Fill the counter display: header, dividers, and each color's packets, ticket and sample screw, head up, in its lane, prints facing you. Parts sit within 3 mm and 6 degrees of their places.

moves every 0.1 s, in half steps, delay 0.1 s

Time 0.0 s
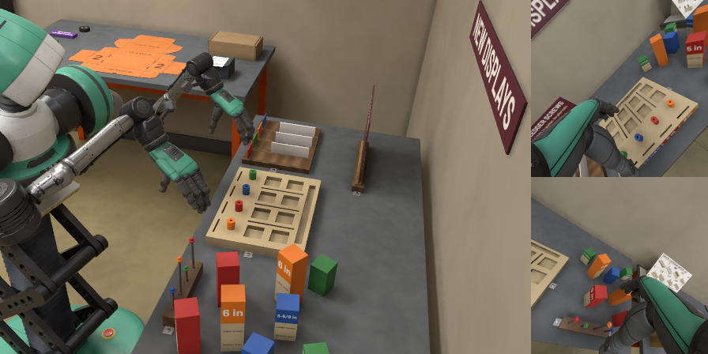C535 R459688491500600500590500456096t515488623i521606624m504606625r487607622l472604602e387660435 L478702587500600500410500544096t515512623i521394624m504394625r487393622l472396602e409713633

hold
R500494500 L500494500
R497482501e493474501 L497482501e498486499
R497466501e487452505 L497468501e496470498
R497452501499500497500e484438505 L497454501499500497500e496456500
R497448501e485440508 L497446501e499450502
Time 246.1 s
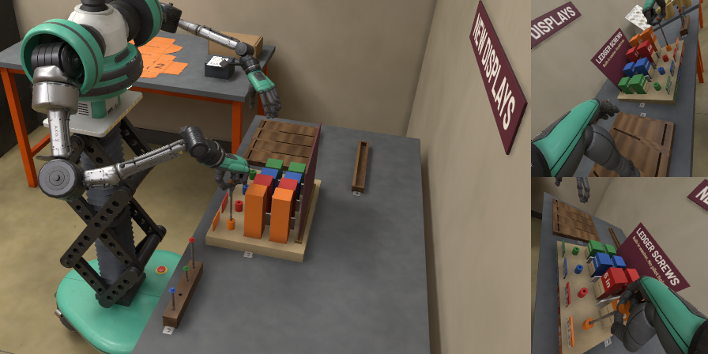C535 R485719544507600502583493555000t518535606i519552608m506545562r490542556l478542551e384692507 L502721667509599487444516581096t515512623i521395624m504393626r487393622l472395602e413662731

R497512501
R500510500499500502500
R500510500498500504500
R500506500
hold
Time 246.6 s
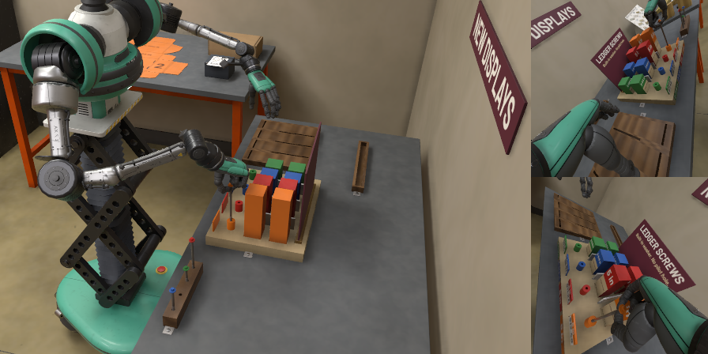C535 R485723545506600500583495555000t518535606i519552608m506545562r490542556l478542551e384693508 L502721667509599487444516581096t515512623i521395624m504393626r487393622l472395602e413662731

R498502499
hold
Rt502518490i504483487r500501499
Rt501509495i502491494r500501500
R500500500t500499500i500499500r500499500
Ri500501500r500499500
Rt500498500i500502500
Rt500498500i500503500
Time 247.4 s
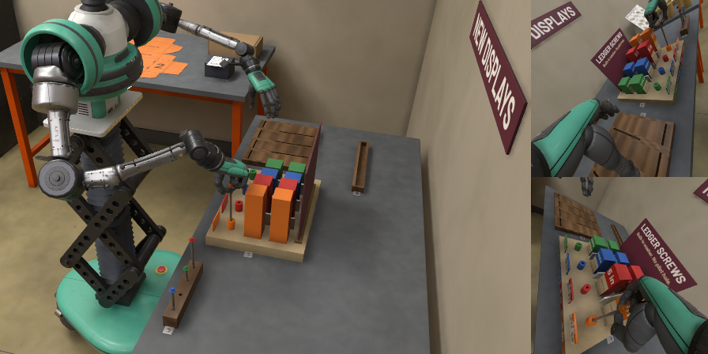C535 R484723544506600500583495555000t517534607i519553608m506545562r490542556l478542551e384693508 L502721667509599487444516581096t515512623i521395624m504393626r487393622l472395602e413662731

Rt500496500i500503500
Rt500492500i499512500m500499505r500499504l500499501
Rt499489500i498516499m500499506l501498505
Rt499491501m500500506r500499507l500498504
Rt500497500m500500506l501499506
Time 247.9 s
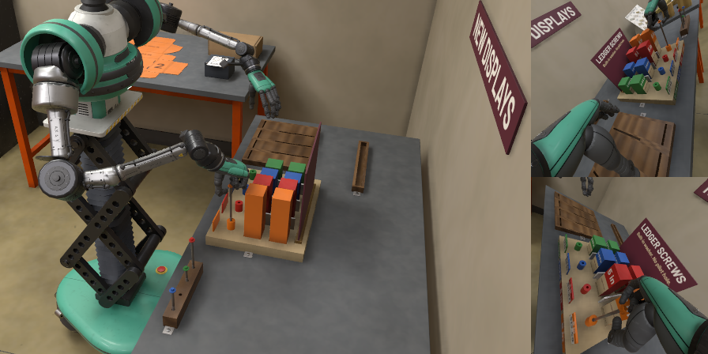C535 R484723544506600500583495555017t517524607i518567608m506544567r490541560l478540553e384693508 L502721667509599487444516581096t515512623i521395624m504393626r487393622l472395602e413662731

Rm500500505r500499503
Rm500499504r500500502l501499504
Rr500500502l500500502
Rm500500501
Rm500500501r500500502
Rr500500501
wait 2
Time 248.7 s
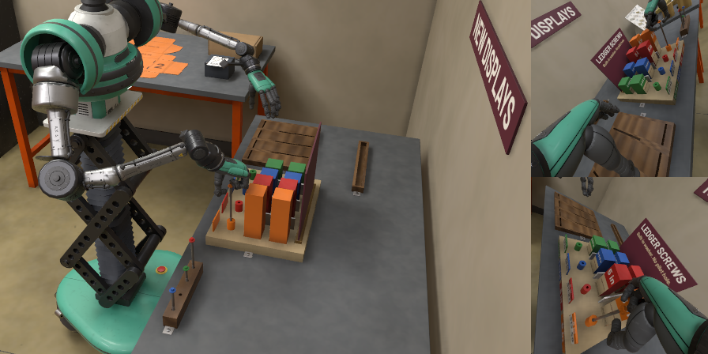C535 R484723544506600500583495555020t517523607i517571607m506544574r490540566l478539559e384693508 L502721667509599487444516581096t515512623i521395624m504393626r487393622l472395602e413662731

R500482500t499498500i499502500
R497462496
R488446479i500502500e498488486
R477442455i500501500
R465460431
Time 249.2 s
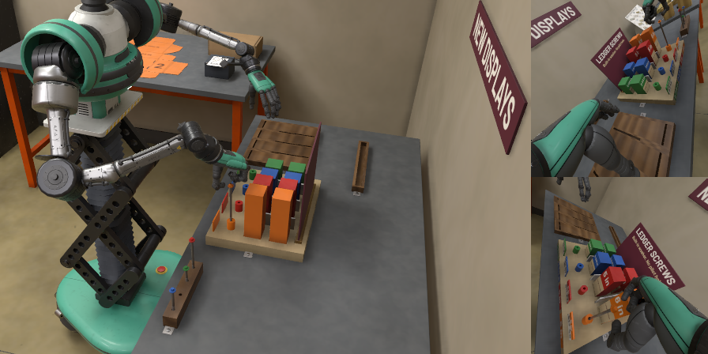C535 R483715542506600500583495555023t516521607i517573607m506544574r490540566l478539559e384691506 L502721667509599487444516581096t515512623i521395624m504393626r487393622l472395602e413662731

R458484414
R452502407502500501500
R452512407
R454520408505500503500e444484492
R453524410508500502500e453492501
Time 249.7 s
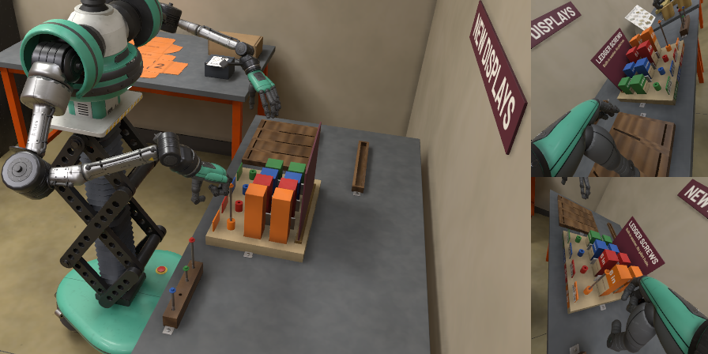C535 R471713519506600501583495555023t516521607i517574607m506544574r490540566l478539559e370684498 L502721667509599487444516581096t515512623i521395624m504393626r487393622l472395602e413662731

R457536416510500503500
R463548426507500504500
R477550453
R490544479
R497526496
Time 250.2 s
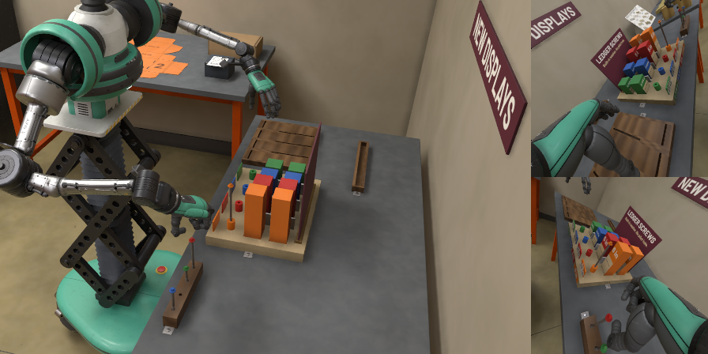C535 R462723501504600507583492555023t516521607i517574607m506544574r490540566l478539559e360683500 L502721667509599487444516581096t515512623i521395624m504393626r487393622l472395602e412662731

R500510500500500500500
hold
hold
R501518503t501503500i500497500
R503540504t501505500i501495500
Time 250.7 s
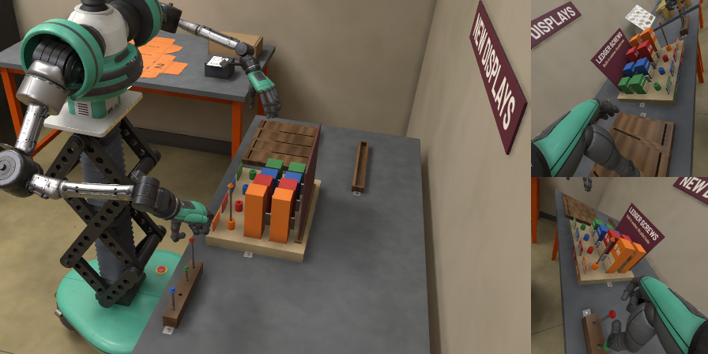C535 R462726501504600507583492555023t516521607i517573607m506544574r490540566l478539559e360684501 L502721667509599487444516581096t515512623i521395624m504393626r487393622l472395602e413662731

R504546502
R502538501i500495500
R500522500t500502500i500495501
R498508499
Rt500502500i500495500
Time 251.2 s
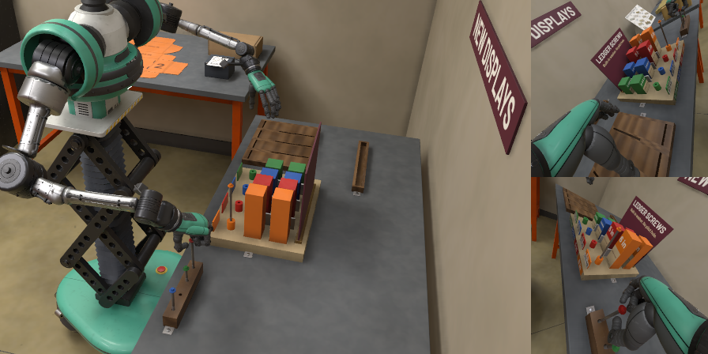C535 R462735501504600507583492555013t517526607i517566608m506544574r490540566l478539559e361687503 L502721667509599487444516581096t515512623i521395624m504393626r487393622l472395602e413662731

Rt501503500i501494500
Ri501494500
Rt500503500i501494500
R500500500t500504500i501494500
Ri501494500
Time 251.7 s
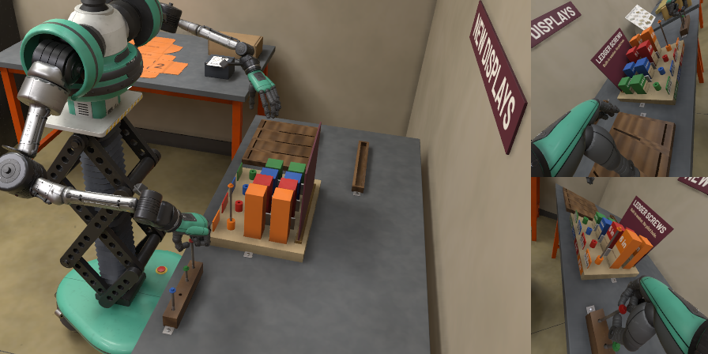C535 R462735501504600507583492555004t518531607i519557608m506544574r490540566l478539559e361687503 L502721667509599487444516581096t515512623i521395624m504393626r487393622l472395602e413662731

Rt500504499i501494499
Rt500504499i500496499
Rt500501499i500499499
Rt501506497i501493496m500500499r500501499l501500499
R500496500t502513493i503487491m500500497r500500497l501500497
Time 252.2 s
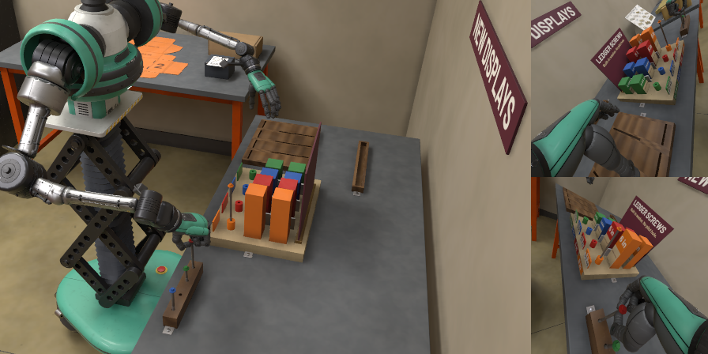C535 R462736501504600507583492555000t518534606i519553608m506544574r490540566l478539559e361687503 L502721667509599487444516581096t515512623i521395624m504393626r487393622l472395602e413662731

R500480500t502518489i504483487
R501460503m500500497r500500497
R503434513t502519489i504482487m500500497r500500497l500500498
R505418527m500500497l500500498
R510424556m500500497r500500497l500500498
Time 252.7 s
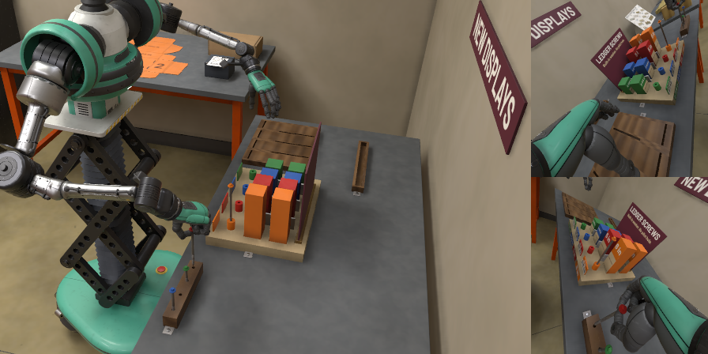C535 R463725503504600507583492555000t518535606i519552608m507544570r490540562l479540556e361685501 L502721667509599487444516581096t515512623i521395624m504393626r487393622l472395602e413662731

R516442584i504482486m500500497r500500497l500501498
R520460599
R525468604m500500497r500501498l500501498
R532474603
R539478602
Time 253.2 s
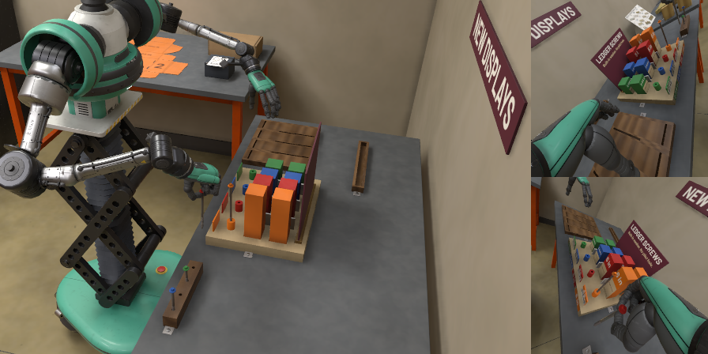C535 R468712526504600507583493555000t518535606i519552609m507544565r490540558l478541553e365684499 L502721667509599487444516581096t515512623i521395624m504393626r487393622l472395602e413662731

R544482600m500501498r500501498l500501498e571528524
R549486600e579534535
R554490598e582530541
R558496595r499502499e582526547
R557510588e574524552
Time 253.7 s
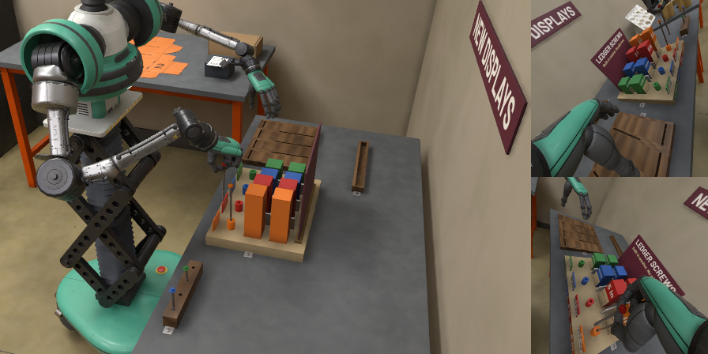C535 R481709553504600507583493555000t518535606i519552609m507545563r490541556l478542551e384691506 L502721667509599487444516581096t515512623i521395624m504393626r487393622l472395602e413662731

R551524581
R533538554
R515542523
R503532504
hold
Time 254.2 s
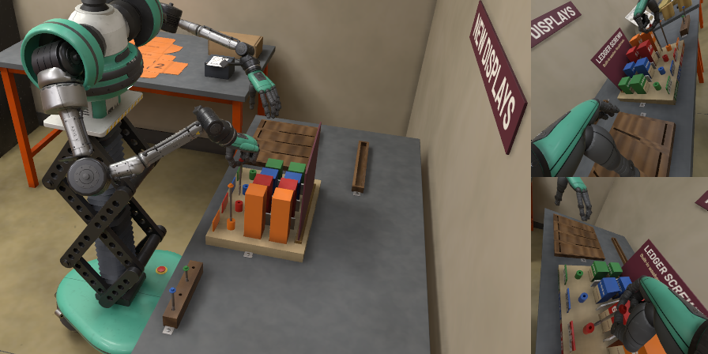C535 R490717568504600507583493555000t518535606i519552609m507545563r490543556l478542551e397696516 L502721667509599487444516581096t515512623i521395624m504393626r487393622l472395602e413662731

hold
hold
R500500500
R500504500
R500508500
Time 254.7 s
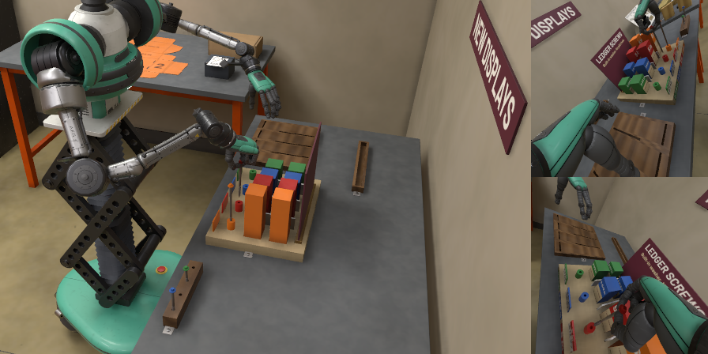C535 R490718568504600507583492555000t518535606i519552609m507545563r490543556l478542551e396696517 L502721667509599487444516581096t515512623i521395624m504393626r487393622l472395602e413662731

R499510497
R499510497
R501512498
R500512500
R500510500
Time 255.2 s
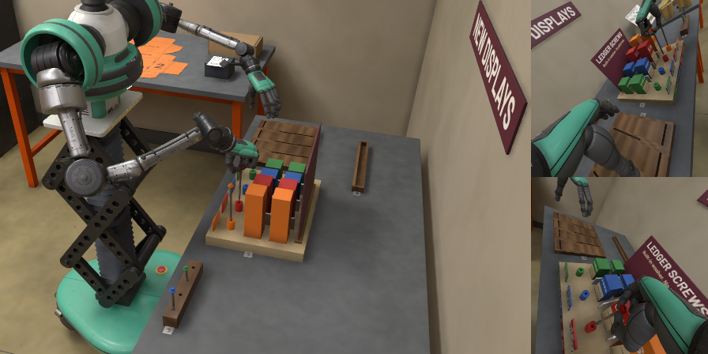C535 R490721567504600507583492555000t518535606i519552609m507545563r490543556l478542551e395697517 L502721667509599487444516581096t515512623i521395624m504393626r487393622l472395602e413662731

R500510500
R500508500
R500508500
R500510500
R497510501498500499500
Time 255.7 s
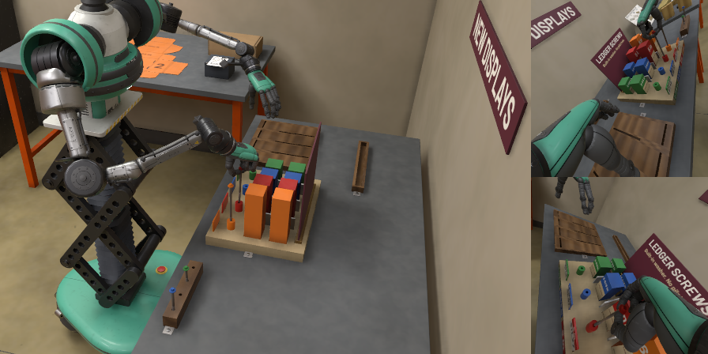C535 R490723567504600507583492555000t518535606i519552609m507545563r490543556l478542551e394697517 L502721667509599487444516581096t515512623i521395624m504393626r487393622l472395602e413662731

R494510499
R494510499498500499500
R496510498498500499500
R498510499
R498512499497500501500
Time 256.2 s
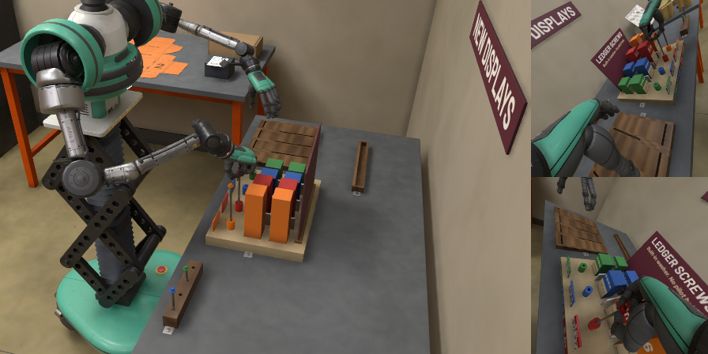C535 R489726567505600506583492555000t518535606i519552608m507545563r490543556l478542551e393698517 L502721667509599487444516581096t515512623i521395624m504393626r487393622l472395602e413662731

R498512499
R499510502498500504500
R499510502
R500508500
hold
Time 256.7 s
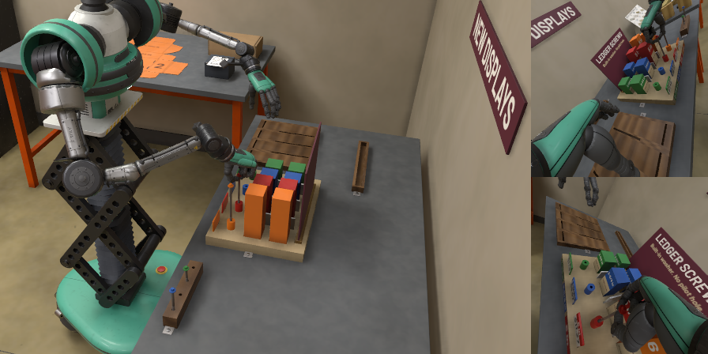C535 R489729567504600505583494555000t518535607i519552608m507545563r490543556l478542551e393698518 L502721667509599487444516581096t515512623i521395624m504393626r487393622l472395602e413662731

R498500499
hold
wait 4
Rt502514492i503486490
Rt501504498i501496497
Rt500499500i500501500
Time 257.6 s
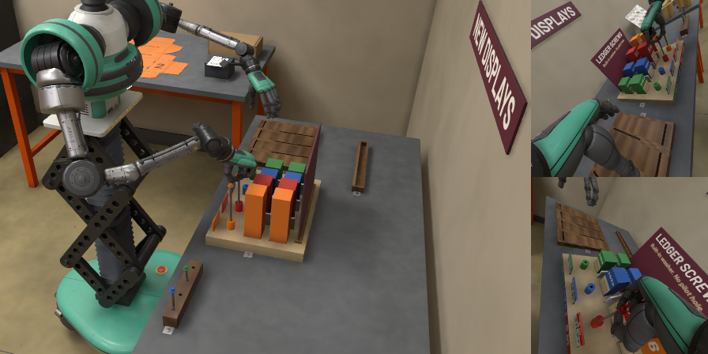C535 R489729567504600505583494555000t518535607i519552608m507545563r490543556l478542551e393698518 L502721667509599487444516581096t515512623i521395624m504393626r487393622l472395602e413662731

Rt500498500
Rt500498500i500502500
Rt500497500i500502500
Rt500494501i499509500m500499502r500499502l500499501
Rt499490501i498514499m500499506r500498504l500498504
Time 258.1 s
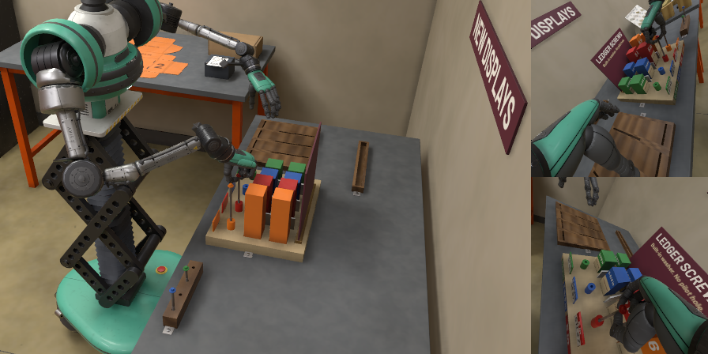C535 R489729567503600505583495555002t518532607i519554608m507545563r490543556l478542551e393698518 L502721667509599487444516581096t515512623i521395624m504393626r487393622l472395602e413662731

Rt499490500i498515499m500498507l501498506
R500498500t499494500m500499507r500499506l500500504
Rt500499499m500500505l501500502
Rm500501504r500500504l500500502
hold
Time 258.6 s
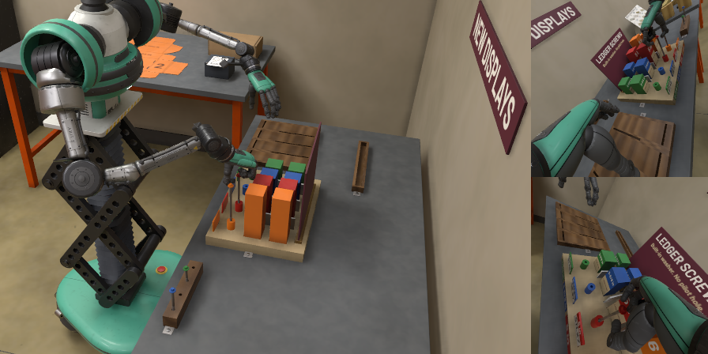C535 R489729567503600505583495555020t517522607i517571608m507543572r490541562l478540556e393698518 L502721667509599487444516581096t515512623i521395624m504393626r487393622l472395602e413662731

Rr500500502l500500502
Rr500500502
Rl501500501
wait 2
R500480500t499498500i499502500l500499501
R498460495
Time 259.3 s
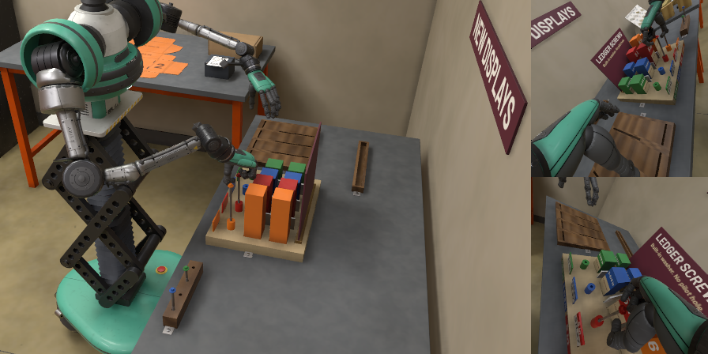C535 R489729567503600505583495555020t517522606i517571608m507544574r490541566l479540559e393698518 L502721667509599487444516581096t515512623i521395624m504393626r487393622l472395602e413662731

R492444476
R484440452t500499500i500501500
R476450426l501500500
R469468409
R466482401
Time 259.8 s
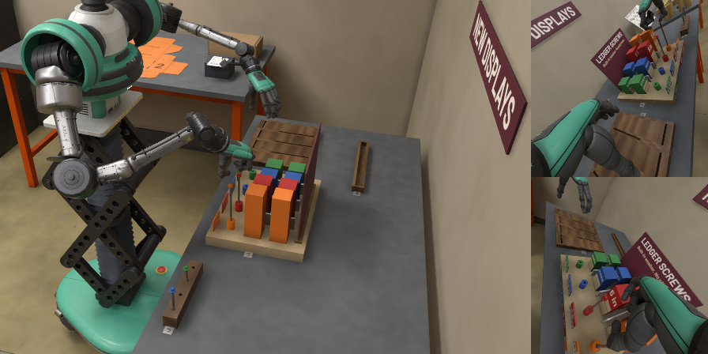C535 R485715555504600504584494555023t516520606i517573608m507544574r490541566l479539559e391693511 L502721667509599487444516581096t515512623i521395624m504393626r487393622l472395602e413662731

R466492398
R467498399
R467502399502500501500e445472471
R467506399e448476479
R466510398
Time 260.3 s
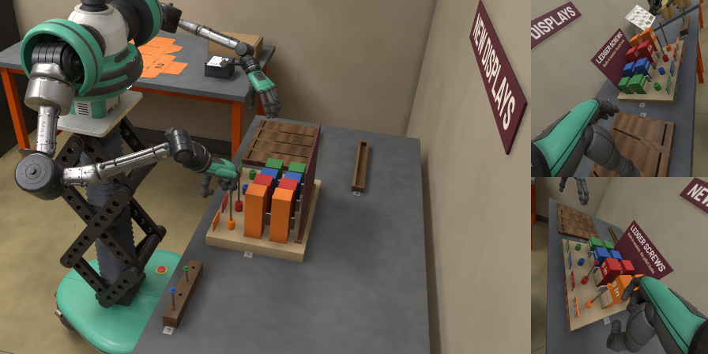C535 R476714528504600506583494555023t516520606i517573608m507544574r490541566l479539559e376685499 L502721667509599487444516581096t515512623i521395624m504393626r487393622l472395602e412662731

R466512398
R467512399
R466512401500500500500
R466514401
R466518401502498501500
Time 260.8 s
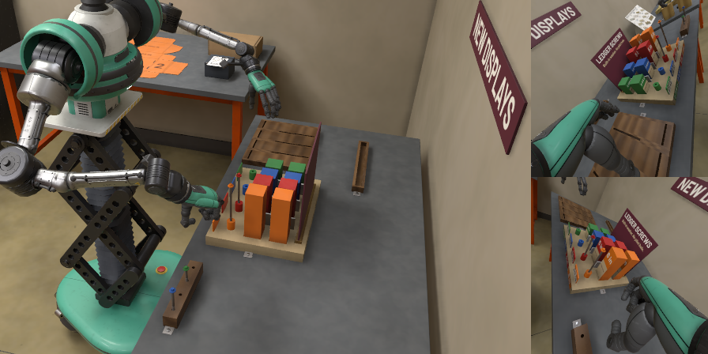C535 R467717501504600506583493555023t516520606i517574608m507544574r490541566l479539559e365679496 L502721667509599487444516581096t515512623i521395624m504393626r487393622l472395602e412662731

R467520399
R466524401
R467528404
R471538410
R474548422
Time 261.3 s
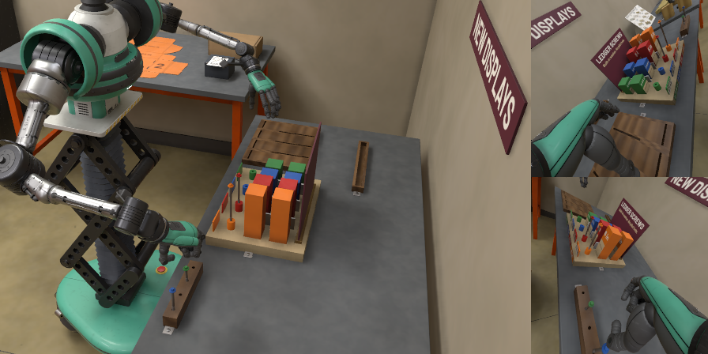C535 R458724475504600507583493555023t516520606i517574608m507544574r490541566l479539559e364678495 L502721667509599487444516581096t515512623i521395624m504393626r487393622l472395602e412662731

R485550450
R494544477
R498528495
hold
R500500500500500500500
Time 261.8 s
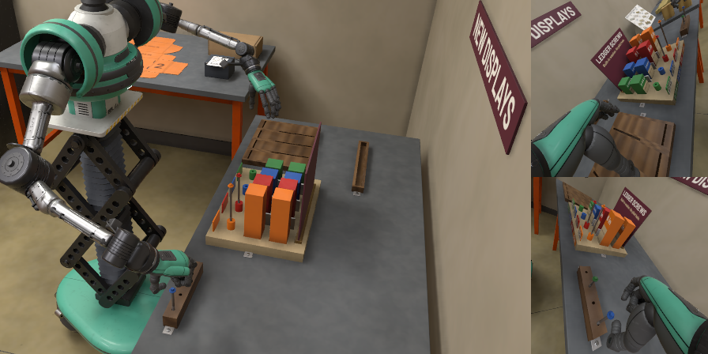C535 R455734465504600507583493555023t516520606i517574608m507544574r490541566l479539559e369679495 L502721667509599487444516581096t515512623i521395624m504393626r487393622l472395602e413662731

hold
hold
R499520502500502500500t500503500i500497500
R498542504t501505500i501495500
R497548501
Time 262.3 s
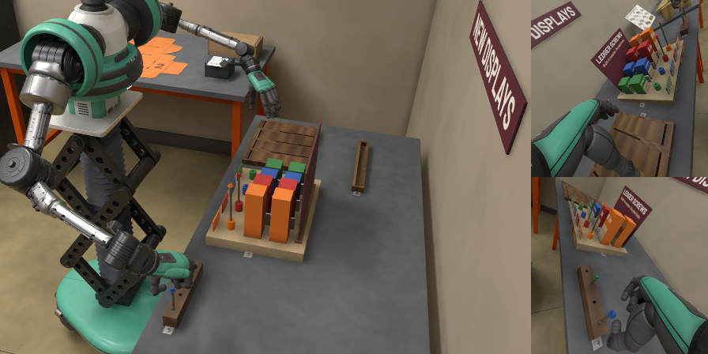C535 R454737465504600507583493555021t516522606i517572608m507544574r490541566l479539559e369680496 L502721667509599487444516581096t515512623i521395624m504393626r487393622l472395602e413662731

R500540500i501495500
R500524500t500502500i500495500
R500508500i500495500
Rt500502500i500495500
Rt500503500i500495500
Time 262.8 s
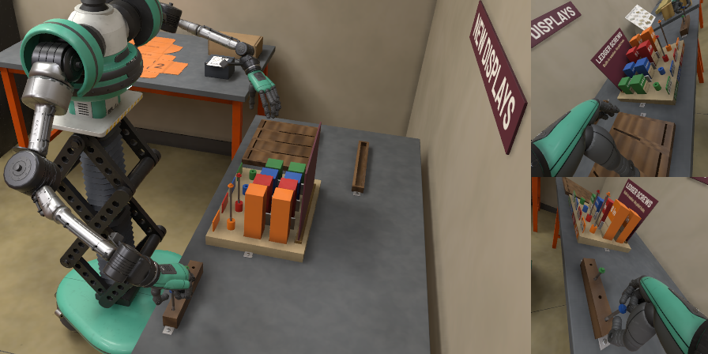C535 R454744465504600507583493555013t517526606i518564608m507544574r490541566l479539559e372682497 L502721667509599487444516581096t515512623i521395624m504393626r487393622l472395602e413662731

R500500500t500504500i500495500
Rt500504500i500495500
Rt501504500i501495500
R500500500t501504500i501495500
Rt500504500i500495500
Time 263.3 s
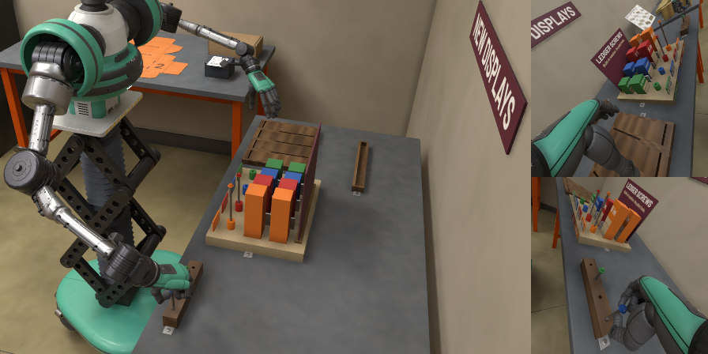C535 R454744465504600507583493555003t518532607i519557608m507544574r490541566l479539559e372683497 L502721667509599487444516581096t515512623i521395624m504393626r487393622l472395602e413662731

Rt500504500i501495500
Rt500504500
Rt500502498i501497498
R500496500t501509494i502490493m500500497r500500498l500501498
R500480500t502516489i503485488r500500497l501500497
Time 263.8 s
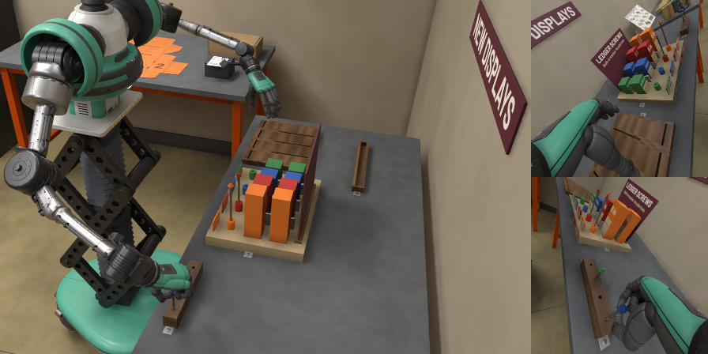C535 R454744466504600507583493555000t517535607i519553608m507544574r490541566l479539559e372683497 L502721667509599487444516581096t515512623i521395624m504393626r487393622l472395602e413662731

R499458502t503517489i504484488m500500497
R500430509t503519489i504483488m500500497r500500497l501500498
R502412523m500500497r500500497l500500498
R507418555m500500497l500500498
R510438583m500500497r500500497l500500498
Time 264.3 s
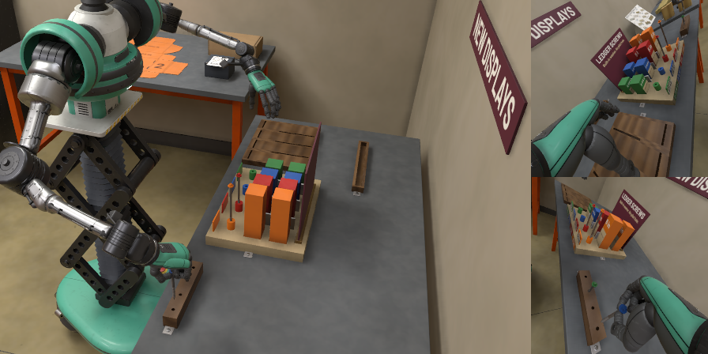C535 R455728469504600507584493555000t518535606i519552608m507544569r490540561l479539555e366679495 L502721667509599487444516581096t515512623i521395624m504393626r487393622l472395602e413662731

R513454600e462496504
R514466607m500500497r500501497l500501498
R513476609
R515480610i504483487m500500497r500501498l500501498
R515484610
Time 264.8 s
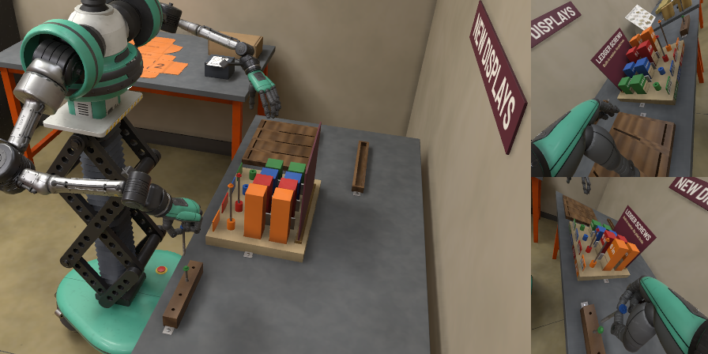C535 R459718497504600507584493555000t518535606i519552608m507544565r490541558l478540553e358678496 L502721667509599487444516581096t515512623i521395624m504393626r487393622l472395602e413662731

R517486611
R518488612m500501499r500501499l500501499
R521488611
R524490610
R527490607
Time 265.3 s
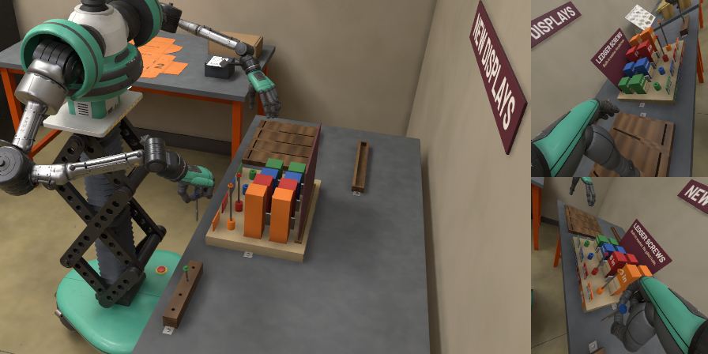C535 R464715526504600507583493555000t518535606i519552608m507545563r490542556l478541551e360680497 L502721667509599487444516581096t515512623i521395624m504393626r487393622l472395602e413662731

R532492607
R536492607e566542533
R542494605e574548543
R545494603e578544550
R551498601
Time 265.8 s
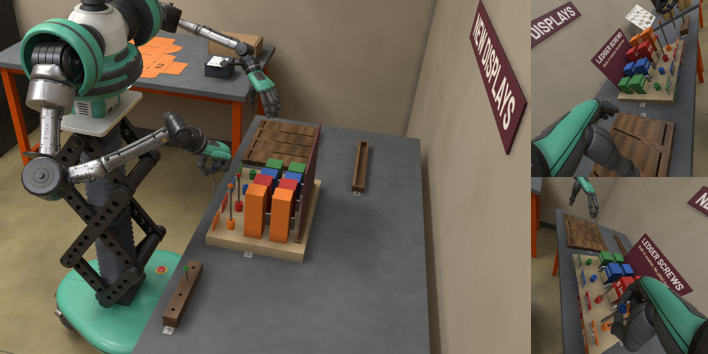C535 R473713555504600507583493555000t518535606i519552608m507545563r490542556l478542551e377689504 L502721667509599487444516581096t515512623i521395624m504393626r487393622l472395602e413662731

R556498599
R559506596
R559514592
R556530586499500497500
R550544574
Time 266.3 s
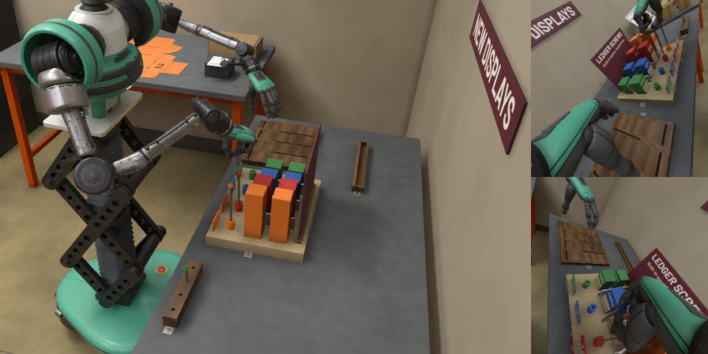C535 R489715581504600507583493555000t518535606i519552608m507545563r490542556l478542551e399697520 L502721667509599487444516581096t515512623i521395624m504393626r487393622l472395602e413662731

R532552547
R513552518
R502534501
R499512497
hold
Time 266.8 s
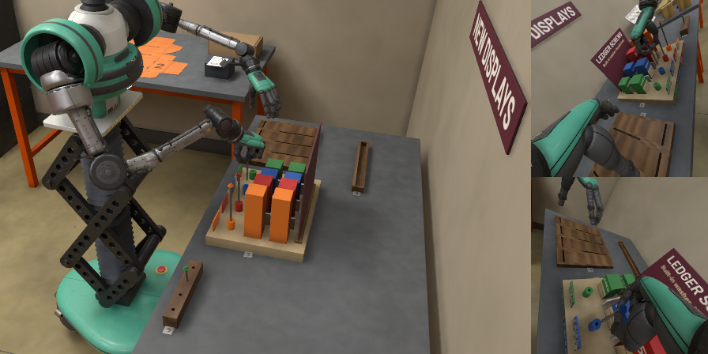C535 R495726590504600507583493555000t518535606i519552608m507545563r490542556l478542551e404699529 L502721667509599487444516581096t515512623i521395624m504393626r487393622l472395602e413662731

hold
R500500500
R499504502
R499508502
R497510501502500501500
R497510501
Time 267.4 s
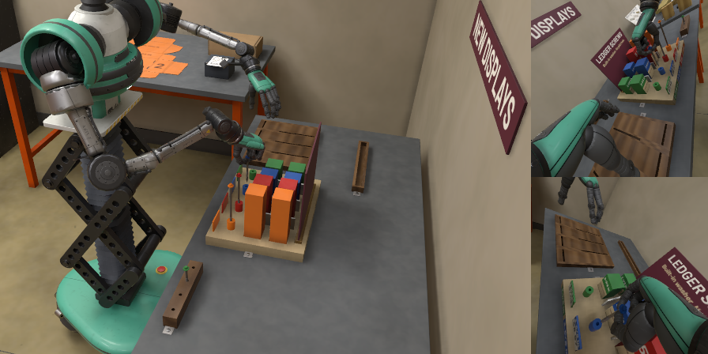C535 R495727590505600507583492555000t518535606i519552608m507545563r490542556l478542551e403700529 L502721667509599487444516581096t515512623i521395624m504393626r487393622l472395602e413662731

R499512502
R499512502
R500512500
R498510499
R498508499
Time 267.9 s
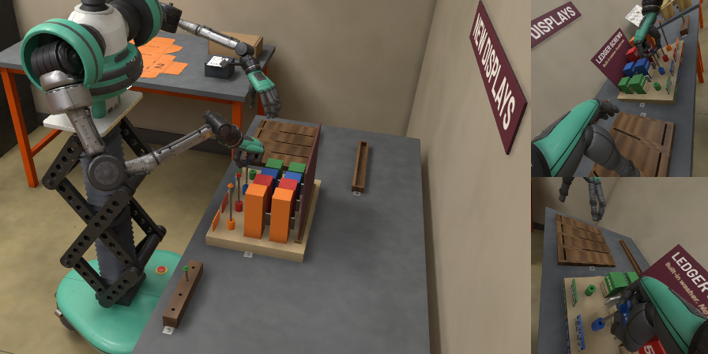C535 R495731590504600508583492555000t518535606i519552608m507545563r490542556l478542551e403700529 L502721667509599487444516581096t515512623i521395624m504393626r487393622l472395602e413662731

R500508500
R500510500
R500510500
R499510497502500501500
R498510495
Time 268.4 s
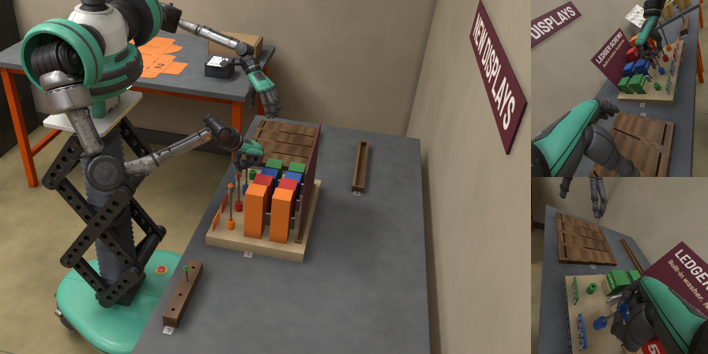C535 R494733590504600508583492555000t518535606i519552608m507545563r490542556l478542551e402701529 L502721667509599487444516581096t515512623i521395624m504393626r487393622l472395602e413662731

R498510495
R499510497
R498512499502500501500
R498512499
R498510499
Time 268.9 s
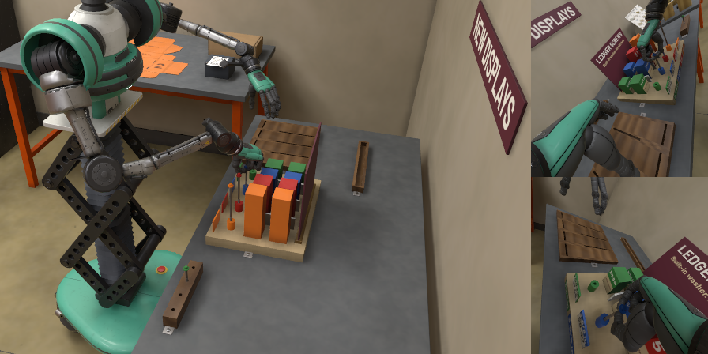C535 R494736589503600509583492555000t518535607i519552608m507545563r490542556l478542551e401701529 L502721667509599487444516581096t515512623i521395624m504393626r487393622l472395602e413662731

R500510500
R500510500
R500506500
R500500500
hold
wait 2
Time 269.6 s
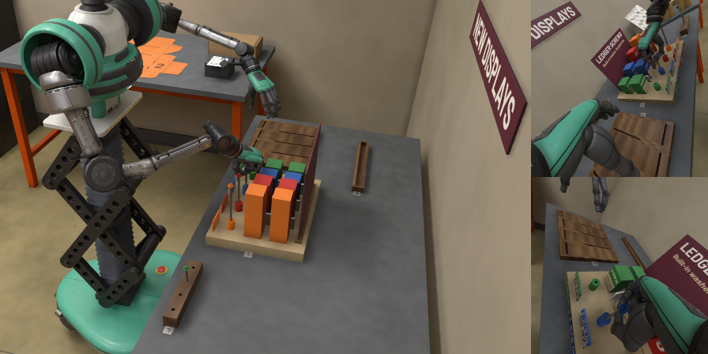C535 R494738589503600509583492555000t518535607i519552608m507545563r490542556l478542551e400701529 L502721667509599487444516581096t515512623i521395624m504393626r487393622l472395602e413662731

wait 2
R498500499t503517490i504485489r500501499
Rt501507496i501493496
Rt500499500i500500501r500499500
Ri500501500r500499501
Rt500498500i500502500
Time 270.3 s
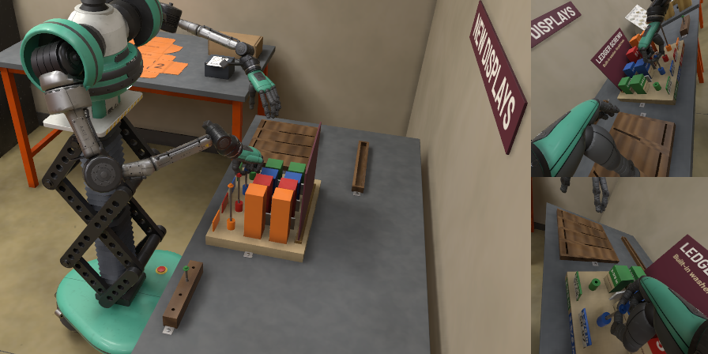C535 R494738589503600509583492555000t518535606i519552608m507545563r490543556l478542551e400701529 L502721667509599487444516581096t515512623i521395624m504393626r487393622l472395602e413662731

Rt500497500i500503500
Rt500495501i499505500m500500501
Rt499491501i498512499m500499505r500499504l500499501
Rt499491499i498515499m500498507l501498505
Rt499493499m499498508r500497504l500499504
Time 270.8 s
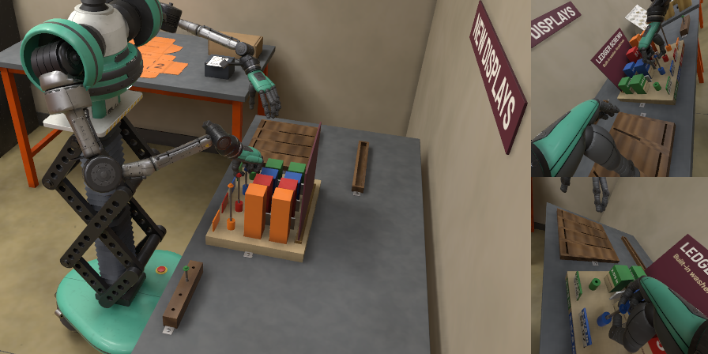C535 R494738589503600509583492555008t518529607i518559608m507545564r490542557l478541551e400701529 L502721667509599487444516581096t515512623i521395624m504393626r487393622l472395602e413662731

Rt500498499m499500506r500499505l500499503
Rm500501504l501498503
Rr500501504
Rm500500502l501499503
hold
